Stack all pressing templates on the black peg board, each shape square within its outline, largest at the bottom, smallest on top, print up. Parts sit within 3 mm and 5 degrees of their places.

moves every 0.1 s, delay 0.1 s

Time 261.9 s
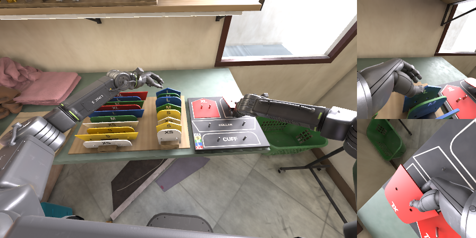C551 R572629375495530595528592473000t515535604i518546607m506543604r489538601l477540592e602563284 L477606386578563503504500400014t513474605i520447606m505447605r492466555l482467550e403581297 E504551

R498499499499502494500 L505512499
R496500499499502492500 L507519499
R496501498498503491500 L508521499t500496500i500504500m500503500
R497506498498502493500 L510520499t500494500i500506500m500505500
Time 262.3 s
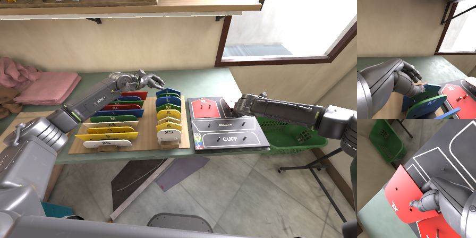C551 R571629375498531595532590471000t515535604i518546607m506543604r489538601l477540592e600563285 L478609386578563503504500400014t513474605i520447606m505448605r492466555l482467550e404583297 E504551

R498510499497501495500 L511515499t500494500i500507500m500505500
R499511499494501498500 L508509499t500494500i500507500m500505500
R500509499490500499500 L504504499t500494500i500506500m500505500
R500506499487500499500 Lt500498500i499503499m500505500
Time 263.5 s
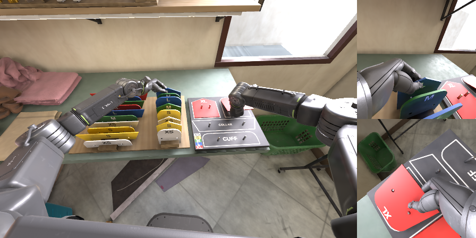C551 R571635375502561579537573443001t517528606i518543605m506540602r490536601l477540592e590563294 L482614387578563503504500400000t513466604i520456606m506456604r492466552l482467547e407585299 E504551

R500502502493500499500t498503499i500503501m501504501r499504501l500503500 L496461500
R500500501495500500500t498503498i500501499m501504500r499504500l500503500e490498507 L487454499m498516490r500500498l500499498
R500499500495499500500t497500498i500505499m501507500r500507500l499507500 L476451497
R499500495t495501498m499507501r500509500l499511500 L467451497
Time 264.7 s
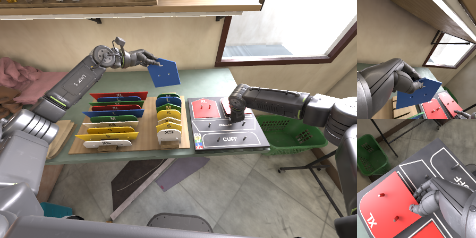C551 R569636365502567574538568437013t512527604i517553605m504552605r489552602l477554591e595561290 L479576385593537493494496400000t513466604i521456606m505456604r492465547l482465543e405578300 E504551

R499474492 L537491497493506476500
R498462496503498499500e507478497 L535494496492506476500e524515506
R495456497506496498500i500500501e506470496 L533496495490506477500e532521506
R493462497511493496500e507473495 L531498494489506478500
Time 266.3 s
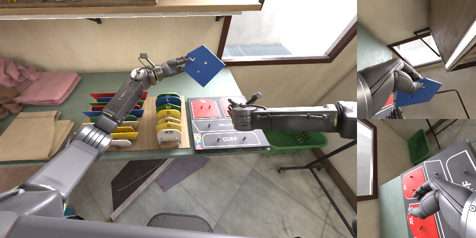C551 R557612361476518595567574504024t512521604i517557606m504558605r489558602l477560591e604553283 L508572380589462476464474410000t512466604i521457606m505455605r492464547l482465543e430595301 E504551

R489489497520486493500
R489488497520486493500
R489487498520486493500e506516492
R490487498520486493500e506518491
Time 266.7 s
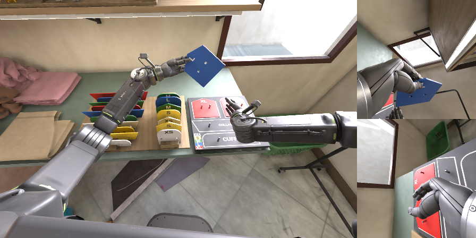C551 R553608361461499592571564530024t512521604i517557606m504558605r489558602l477560591e605557281 L508572380589462476465474410000t512466604i521457606m505455605r492464547l482465543e430596301 E504551

R491487498520487493500
R491487498520487493500
R491486499520487493500
R490486499520486493500
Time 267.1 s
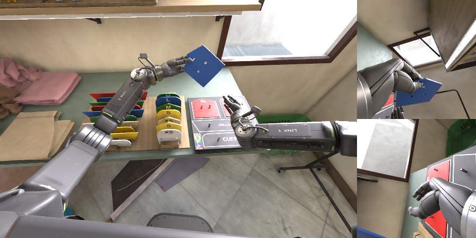C551 R549603360446482582568547556024t512521604i517557606m504558605r489558602l477560591e607562278 L508572380589462476465474410000t512466604i521457606m505455605r492464547l482465543e430596301 E504551

R490485499520486493500
R489485500520486493500
R488484501520487493500
R486483502519487493500
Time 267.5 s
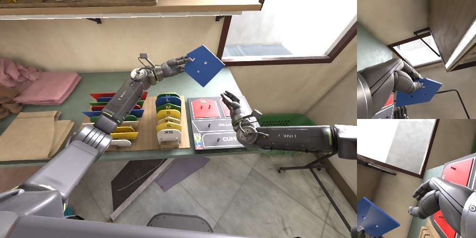C551 R546599360433471569562529572024t512521604i517557606m504558605r489558602l477560591e607564278 L508572380589462476465474410000t512466604i521457606m505455605r492464547l482465543e430595301 E504551

R483482503518488493500
R481482505515490495500
R480484506512492496500e487498514
R485489505
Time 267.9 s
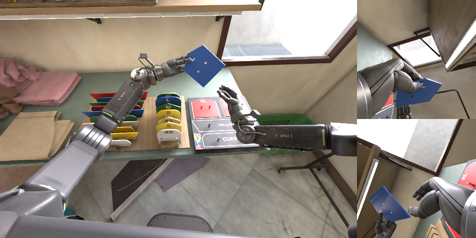C551 R541593361423464552553509584024t512521604i517557606m504558605r489558602l477560591e605564280 L508572380589462476465474410000t512466604i521457606m505455605r492464547l482465543e430596301 E504551

hold
hold
hold
hold
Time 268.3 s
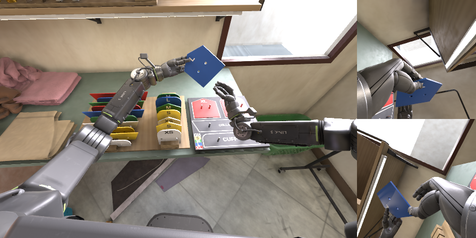C551 R537590362420463547550503587024t512521604i517557606m504558605r489558602l477560591e603564282 L508572380589462476465474410000t512466604i521457606m505455605r492464547l482465543e430596301 E504551

R497498502503500499500
R493497505505500498500
R485494511508501497500
R478491515508501497500
R472488517
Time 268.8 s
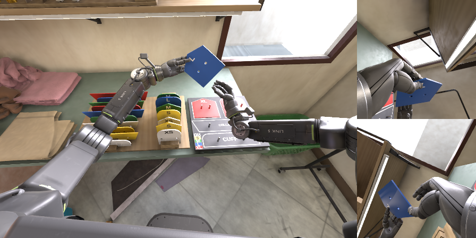C551 R534589365419462545550496587024t512521604i517557606m504558605r489558602l477560591e599565286 L508572380589462476465474410000t512466604i521457606m505455605r492464547l482465543e430596301 E504551

R471487515503501499500t501502501i500496500m500497500r500497500l500497500
R474488512t501504501i500494500m500495500r500495500l500495500
R480490509t500505500m500495500
R487493505t500506500i500494500m500495500r500495500l500495500
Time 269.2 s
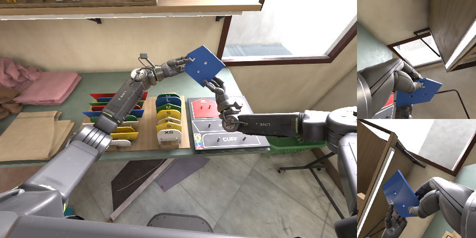C551 R527586369419461544550492586020t513522605i517554606m504556605r489556602l477558591e594566290 L508572380589462476465474410000t512466604i521457606m505455605r492464547l482465543e430596301 E504551

Rt500506500i500494500m500495500r500495500l500496500
Rt500505500i500494500m500495500r500495500l500496500
Rt500505500i500493500m500495500r500495500l500496500
Rt500506500i500494500m500495500r500495500l500496500 Lt508463476i493521488m499517489
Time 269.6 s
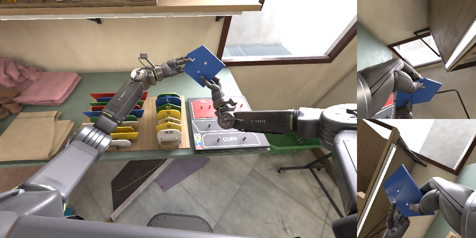C551 R523585371419462544551492586007t513529605i517548606m504550605r489550602l477552591e592566291 L508572380589462476465474410000t512466604i521457606m505455605r492464547l482465543e430596301 E504551

Rt500504500i500498499m500495500r500495500l500496500
Rt500503499i500496499m500499500r500493500l500494500
Rt501517493i499488496m500497498r500493500l500492500
Rt503529484i498480491m500494495
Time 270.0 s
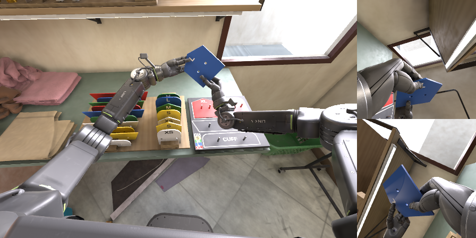C551 R523585371419462544551492586002t513531605i518546607m504545606r489543602l477546592e592566291 L508572380589462476465474410000t512466604i520457606m505455605r492464547l482465543e430596301 E504551

Rt505536477i498475487m501491495 Lt505471484i495516492m499513493
R500500499i498475486r502494497 L500500499t502489496i498506498m500505498
R501502499t504534479i497473486r502493496l500499500e496499503 L501502499t500501500i500499500m501500500
Li500498500m501499500
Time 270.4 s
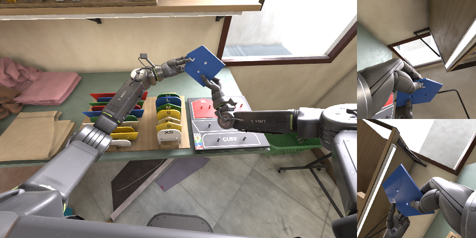C551 R523585371419462544551492586000t514535604i518546606m505543604r489540603l477541592e592566291 L508572380589462476465474410000t512467604i520457606m505455605r492464547l482465543e430596301 E504551

Rr501495497 Lt500501500i500498500m500498500
Lt500501500i500498500m500497500
L498499499t501505499i500493499m500494499r500500501l500500501
L490503502t501507500i500493500m500493500r500502503
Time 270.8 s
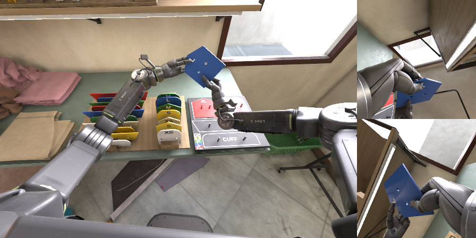C551 R524586371419462544551492586000t515534604i518545606m505543604r489538601l477540592e592565292 L508573380589462476465474410003t512469605i520454606m506453605r492464547l482465543e431596301 E504551

L480508505t501504500i500494500m500496501r500501505l500502504
L469514506501500503500m500499501l501503504
L463519505503501506500r500500502l501502505
R500501500498500501500 L465520499506501512500r500500503l500500503
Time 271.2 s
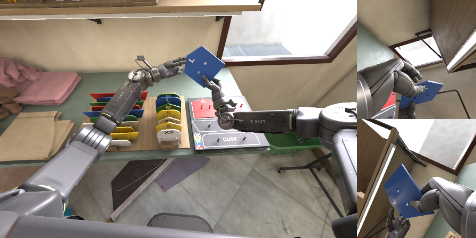C551 R524586371419462544551492586000t515534604i518545606m505543604r489538601l477540592e592565292 L503575382589462476465474410015t513475605i520447606m506447606r492466551l482467546e429596301 E504551

R501503500495500502500t502534479r502496499 L473519493508502517500l500500502
R502506500492500504500 L481516488509502520500r500500503
R503509500489501506500 L486514486510502521500l500500501
R504511500486501507500 L488514485510502522500
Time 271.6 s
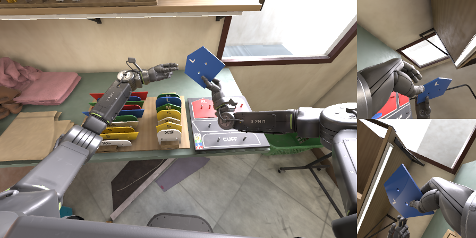C551 R524587372420462546551497586000t515534604i518545606m505543604r490538602l477540592e592565291 L493582381594479472467475409014t513474605i520447606m506448606r492466554l482467549e422594300 E504551

R504513501483501509500 L489513485510502522500r500500501
R504514501482502509500 L490512485510502522500
R504514501481502510500 L491511485510501522500
R504514501481503510500 L491510485510501523500
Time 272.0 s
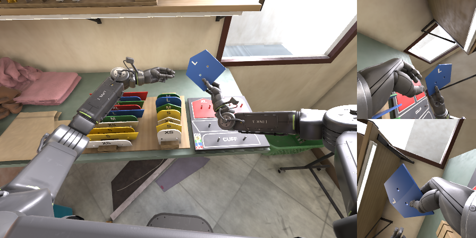C551 R526591372424463553551517584000t515534604i518546606m505543604r490538602l477540592e594566290 L490588376595505470471479407014t513474605i520447606m506448606r492466555l482467550e414591298 E504551

R504514500481503510500t501534479i497473485 L491508486509500523500
R504514500480503510500 L491505488509499523500
R504514500480504510500 L491503489509498522500
R503513500480504510500e501492501 L491501490508497522500
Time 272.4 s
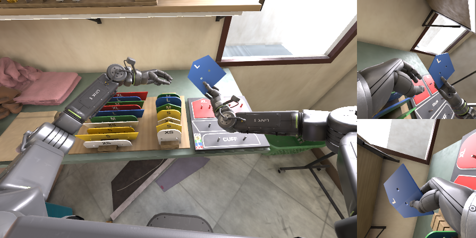C551 R527597373431468565550543575000t515534604i518545606m505543604r490538602l477540592e595565289 L486592372589536473477483404014t513474605i520447606m506448606r492466555l482467550e404585296 E504551

R503513500480505510500e498492503 L491500491508497523500
R503513500481506510500e497491504 L491498493507496523500
R503513500480507510500 L492495494507495523500
R502513499480508510500 L492494495507493522500
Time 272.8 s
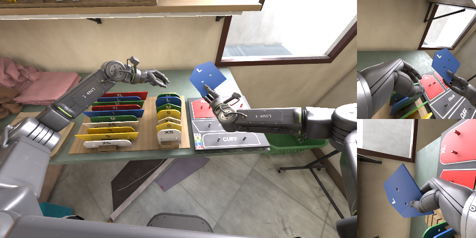C551 R529602374438476575548564560000t515534604i518545606m505543604r490538602l477540592e595562290 L483593370578560480485487402014t513474605i520447606m506448606r492466555l482467550e400578296 E504551

R501512498480509509500 L492494496507493522500
R501511498481510509500t500534479r501495497 L493497497507492522500
R500510498481510509500 L494501498507493521500
R499509498481511508500 L495511498507493520500
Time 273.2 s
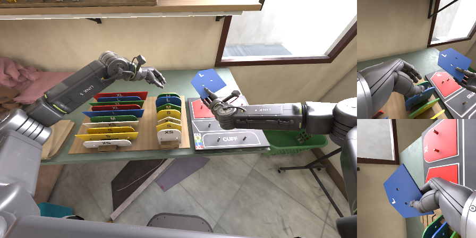C551 R530606374449487585544581539000t515534604i518545606m505542604r490538602l477540592e594559291 L480593369562578492496493400014t513474605i520447606m506448606r492466555l482467550e398572298 E504551

R499509497482513507500 L498519498506494517500
R498509497482514507500 L500524498504495512500
R498510496482514506500 L501523498502497507500
R497511496483513506500 L502516498501499504500
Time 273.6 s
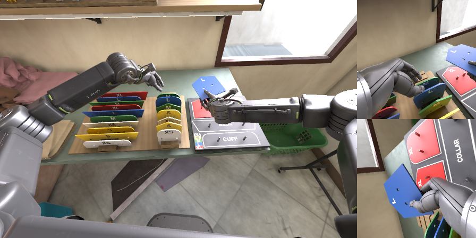C551 R530610374462502593540590515000t515534604i518545606m505542604r490538602l477540592e590556294 L478599370547588501504499400014t513474605i520447606m506448606r492466555l482467550e400573298 E504551

R497513496483513506500
R498518496484513506500
R498522497484513506500m499494497
R499529497486511505500
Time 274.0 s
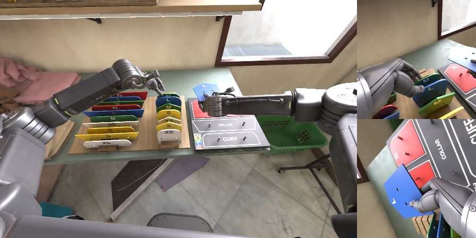C551 R529616373475517595534594492000t515534604i518545606m505542604r490538602l477540592e585556297 L479602369545589502504500400014t513474605i520447606m506448606r492466555l482467550e400574299 E504551

R498532498489509504500
R499530498493506502500
R500524498496503501500 L500499499
R500515498
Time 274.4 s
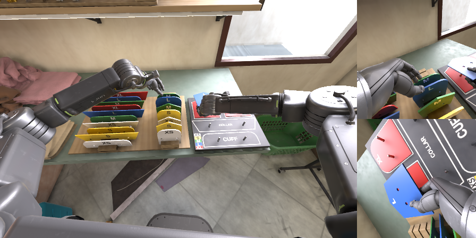C551 R529625373483527595529593478000t515534604i518545606m505542604r490538602l477540592e582560298 L479602369545589502504500400014t513474605i520447606m506448606r492466555l482467550e400574298 E504551

Rt499533480
hold
hold
hold
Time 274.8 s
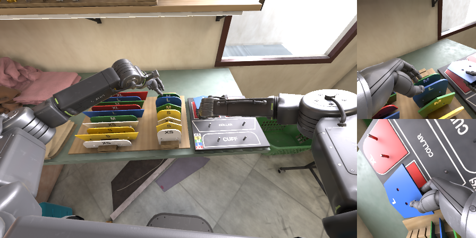C551 R529629373484529594528593476000t514534604i518545606m505542604r490538602l477540592e581562299 L479602369545589501504500400014t513474605i520447606m506448606r492466555l482467550e400574298 E504551

hold
hold
R501499499
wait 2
R501500498500502498500 L502507499
R500501498499503496500 L504514499
R499505498497503495500 L505521499
R499509499496502496500m499495497 L506524499t500497500i500504500m500504500
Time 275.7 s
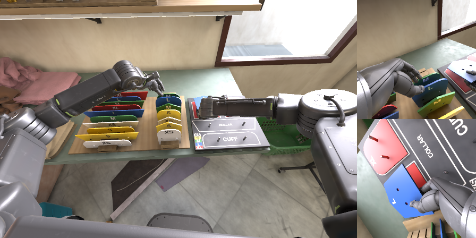C551 R529629373486529595529592476000t514534604i518545606m505542604r490538602l477540592e580562299 L479604369545589501504500400014t513474605i520447606m506448606r492466555l482467550e401575299 E504551

R499510499493500498500 L506523498t500494500i500507500m500506500
R500508499490500499500 L507519498
R500506499487500499500 Lt500495500i499507500m500506500
R500505500485500499500t499533480i496473485m500496498 L503505499501500500500t500495500i499506500m500506500
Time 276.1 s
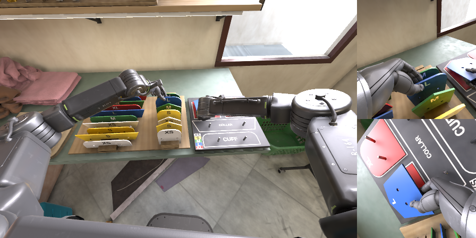C551 R529633373488537592532589469000t514534604i518545606m503542604r490538602l477540592e577563300 L481611369545589501504500400005t513470605i520453606m506453606r492466555l482467550e402578298 E504551

R501504500484500499500 L501501499t500498499i499503499m499501499
R501504500483500499500 Lt501484494i498508497m499506496r500500499l501500499
R501504500484500499500i496474486r501492495l501498499 Lt503470484i497513493m498512491r500500497l501500498
R500504500485500499500t500527487i497481491m501497499r501494497l501498499 Lt505463477i495519490m498517489
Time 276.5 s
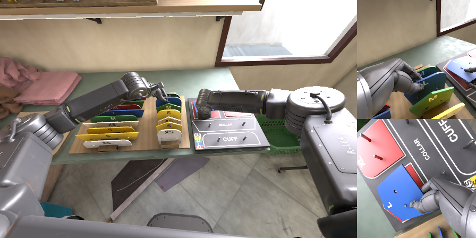C551 R529635373489552585533582454000t513533604i518544606m503543604r490540603l476541592e574562302 L482613369545589502504500400000t513468605i520456606m505455605r492466555l482467550e403579298 E504551

R500504500489500499500t499511497i499494498m500499500r500498499l501499500 Ll501500498
R500503500492500500500t500502500i500502501m500502501r501502501l500501500 L501498500m497517490r500500498l500500498
R500502501493500499500t500502499i500503500m499503500r500503501l500502500 L500492500i493519490r500500498
R500501501494500499500t499503498i500503500m500504500r501504501l500503500 L500484500r500500498l500500498
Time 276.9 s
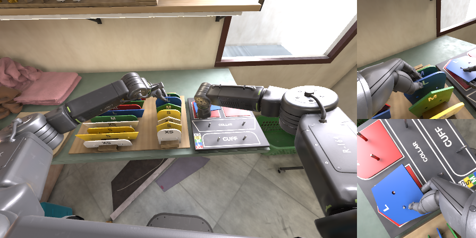C551 R529635373489561578533577445003t514527606i518544606m503542604r490539603l476541592e571562303 L482613370545589502504500400000t513466604i521456606m506456605r492466552l483467547e403579299 E504551

R500499501495500499500t499503498i500502499m500504500r500504500l500503500 L499471500
R500499499496500499500t499499499i500508500m500506501r501507500l500509501 L498462499r500500498l500499498
R499499495i500507499m500506501r500510499l500512500 L490455498
R496499489t498498500i499506499l500509500 L480453497
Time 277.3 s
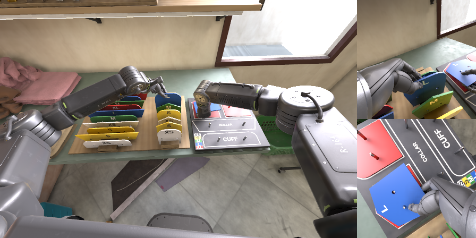C551 R529636373489566574534573440008t514527604i518549606m503547604r490544603l476545592e569563303 L482606370545589502504500400000t513466604i521456606m505456605r492466550l482467545e402576299 E504551

R494498484t499499500m500503500r499505499l501505499e501495501 L470452497499500499500t506465478m498518489r499499498l500499499
R493498482t499501500m500503501 L468451498499501497500
R494499481t500501500m501503501 L482451502497502492500
R495499481i500499500 L503452506495504486500
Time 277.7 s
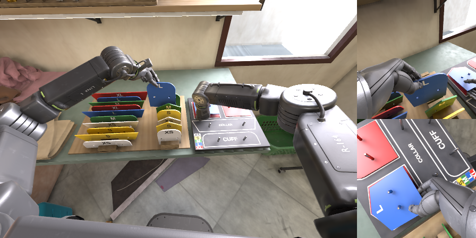C551 R527635369489567574534572440015t512525604i517555605m503551605r490552602l477554592e570561303 L473590369546589502504500400000t513466604i521456605m505455605r491465548l482465544e397569297 E504551

R498500481i500498500l500499500 L525460510493505482500
R500498483i500497500m500499500 L538470511492505479500
R501487488i500497500 L539480511492505478500m498518488r500499499l500500499
R500474493 L534487509492504477500
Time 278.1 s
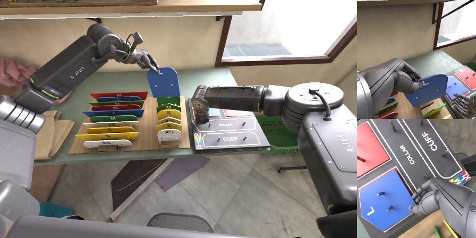C551 R526635363489567574534572440014t512526604i517553605m504552606r490552602l477554592e573559302 L480576372563577492497491400000t513466604i521456605m505455605r491465548l482465543e402566302 E504551

R502462497503498500500 L527494508492504477500
R505457499506496499500 L522497507492503477500
R509463501512492498500 L520500506492503478500
R513474502516489497500t500497500i500503500m500504500r500503500l500504500 L518501506492503478500
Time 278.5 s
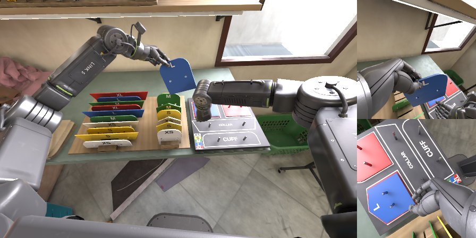C551 R526625362488565575535574442013t512526604i517552605m504551605r490552602l477554592e576554301 L489573375578560482490484402000t512466604i521456605m505456605r491464547l482465543e407569304 E504551

R515484502519487496500t500495500i500506500m500506500r500506500l500506500e522488490 L516502506492503477500
R516490502520487496500 L514504506492503477500t507465478i493520489r500499500
R516493502520486496500 L512504506492502477500
R516494502520486496500 L512505505493502477500
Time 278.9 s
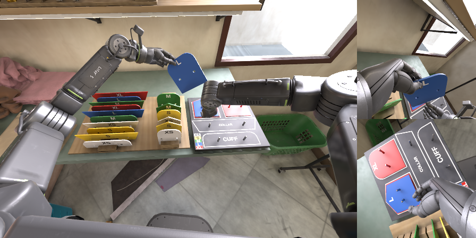C551 R531617363479548585546582466022t512522604i517557605m504557605r490558602l477559592e586549297 L495573377590534474481477405000t513466604i521457605m505456605r491464547l482465542e413578305 E504551

R515494502520486496500 L511505505493502477500
R514494501520487496500 L510506504493502478500
R513493500521487495500 L509506504493502480500
R511492500521488495500 L508505503494502483500
